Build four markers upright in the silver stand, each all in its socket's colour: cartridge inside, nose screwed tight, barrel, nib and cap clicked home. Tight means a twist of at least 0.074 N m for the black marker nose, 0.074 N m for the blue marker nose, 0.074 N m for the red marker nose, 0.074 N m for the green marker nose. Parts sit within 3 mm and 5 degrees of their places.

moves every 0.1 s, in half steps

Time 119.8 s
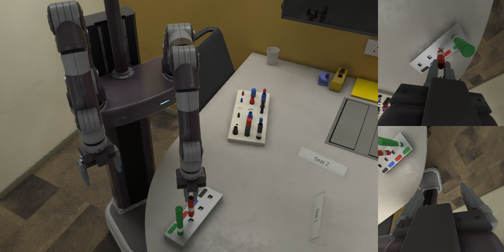C541 R431719444500600500416500446094e418606484 L499758451498600501400498493018e496647495

L498518501498516501500
L499508503
hold
hold
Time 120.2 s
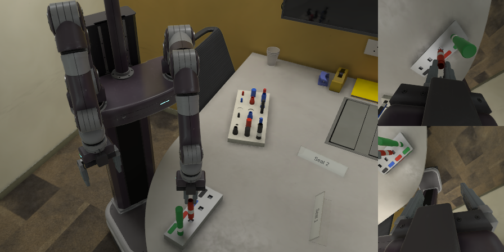C541 R431719444500600500416500446094e418606484 L499760451498600500400498500018e496649494

hold
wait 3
L501504502
L501512502
L498518501501500502500
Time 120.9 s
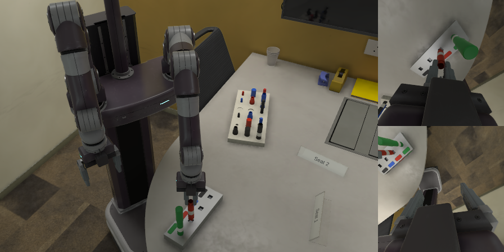C541 R431719444500600500416500446094e418606484 L499762451498600500400498500018e496650494

L498520501
L501516502
L502510503
L499508503
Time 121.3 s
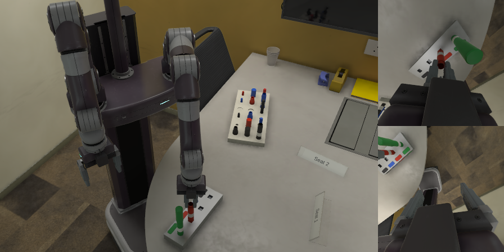C541 R431719444500600500416500446094e418606484 L499765451497600501400497500018e496653493

L499506503
L499504503
L499502503
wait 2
L499506503
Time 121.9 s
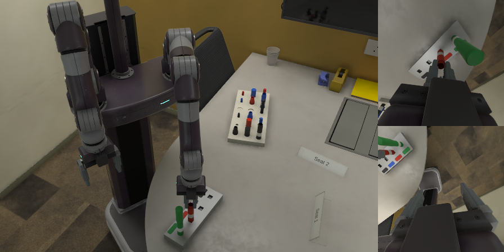C541 R431719445500600500416500446094e419606484 L499766451497600501400497500018e496654493

L499510503
L501516504500500500500
L499520506
L498518504
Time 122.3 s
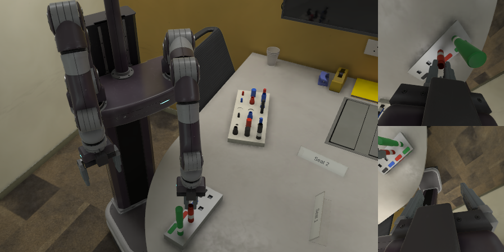C541 R431719445500600500416500446094e419606484 L499767451498600500400498500018e496655492

L498524504
L499528506
L499532506
L499534506
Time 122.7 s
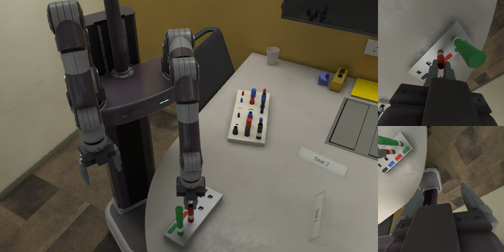C541 R431719445500600500416500446094e419606484 L499767451498600500400498500018e496655492

hold
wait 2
L499516506
L499500506
L499498506
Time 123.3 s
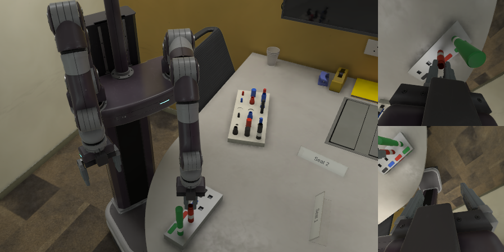C541 R431719445500600500416500446094e419607484 L499767451498600500400498500018e496655492

L499496506503500501524
hold
hold
hold
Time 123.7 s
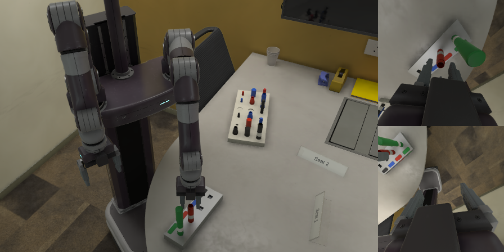C541 R431719445500600500416500446094e418606484 L499767451498600501400498500042e496654492

hold
L501490502500496500500
L502476503500490500488
L513458513500484500500
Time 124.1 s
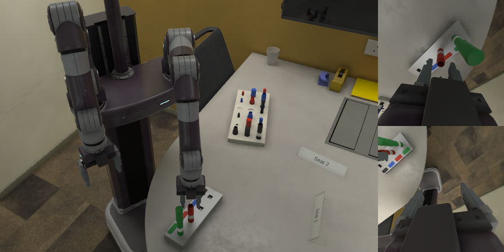C541 R431719444500600500416500446094e418606484 L499765451498600501400498497030e496653493

L530450526500480500500
L554458548500478500500
L575476568500476500500
L584490578502476499500
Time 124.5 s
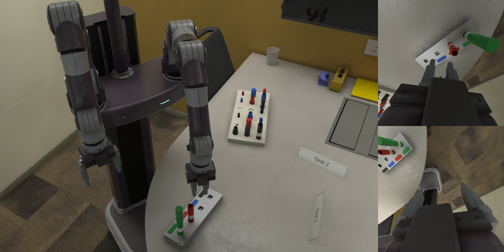C541 R431719444500600500416500446094e418606484 L509757460498600500402498481030e503643499

L585498583502478499500
L582502587502478499500
L581504588502476499500
L578504590502476499500
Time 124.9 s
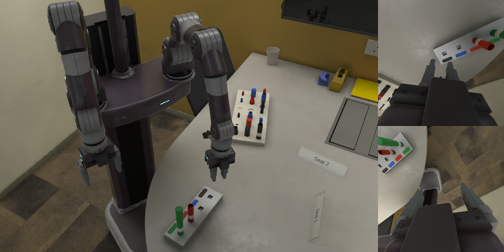C541 R431719444500600500416500446094e418606484 L527757477497600500406498465030e515638507

L576504591502476499500
L576502591502476499500
L573502593503478498500
L570504597503478498500
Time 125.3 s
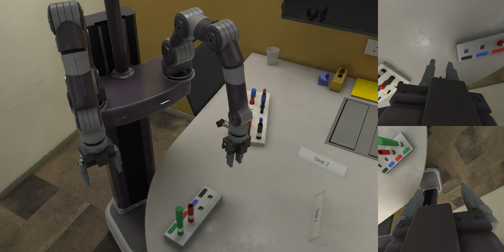C541 R431719445500600500416500446094e418606484 L542758496497600500414498449030e527636517

L569504598502476499500
L567502600501476497500
L563502600501478497500
L559502602503478498500
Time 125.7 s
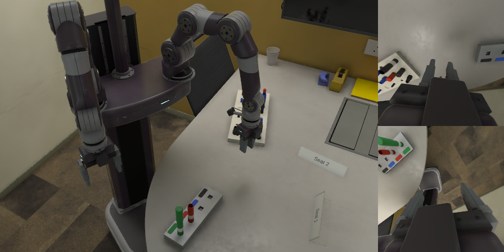C541 R431719445500600500416500446094e418606484 L556758516498600500423498436030e538636530

L558502603503476498500
L554504606502476499500
L553504607502476499500
L549502609503478498500
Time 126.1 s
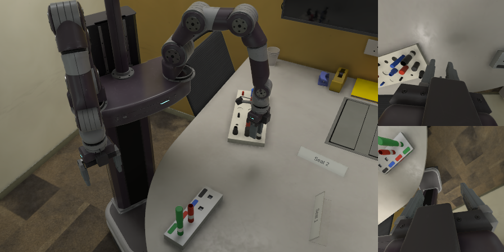C541 R431719445500600500416500446094e419606484 L568759537498600500436498423030e546637545

L548502610503478498500
L545502610502476499500
L542502612502476499500
L537502612503478498500
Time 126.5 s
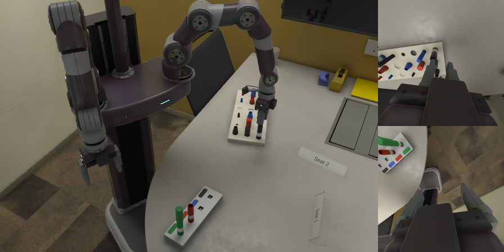C541 R431719445500600500416500446094e419606484 L578760559498600500450499414030e551639561

L535502614503478498500
L533502613502476499500
L529502615502476499500
L527502615502476499500
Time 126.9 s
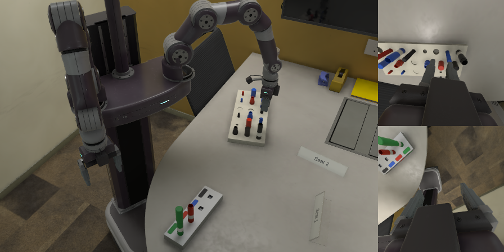C541 R431719445500600500416500446094e419606484 L585761583499600500465499406030e553642577

L525502616502476499500
L522500615503478498500
L519500615504478499500
L517502614503476501500
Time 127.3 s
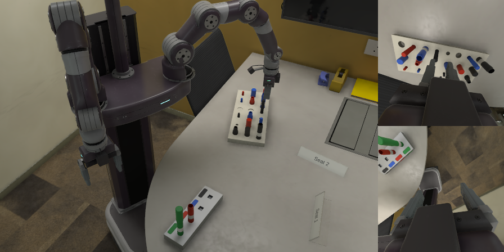C541 R431719445500600500416500446094e419606484 L590761606499600500481500402030e553647591

L514504614502476499500
L509508600502478499500
L506514580502478499500
L503516551502482499500
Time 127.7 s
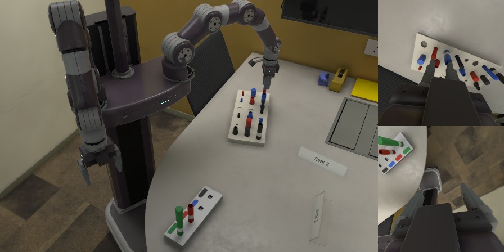C541 R431719445500600500416500446094e419606484 L593763627499600500498500400030e552656602

L502516528502486499500
L501510512
hold
hold
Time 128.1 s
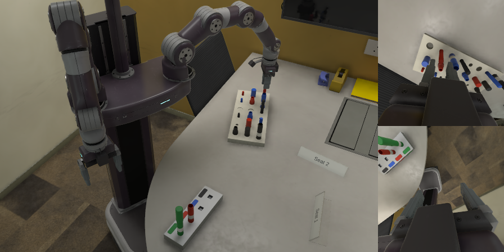C541 R431719445500600500416500446094e418606484 L593766631499600500504500400030e552659604

hold
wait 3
L498498497
hold
L496496498
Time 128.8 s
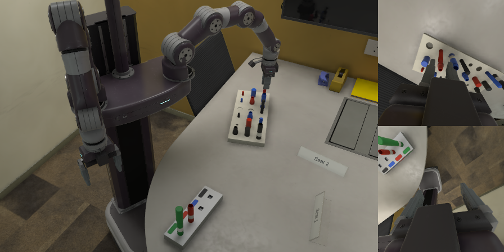C541 R431719445500600500416500446094e419606484 L593766630499600500504500400030e552659604

L497496499
hold
hold
L497504499
L497512499500498500500
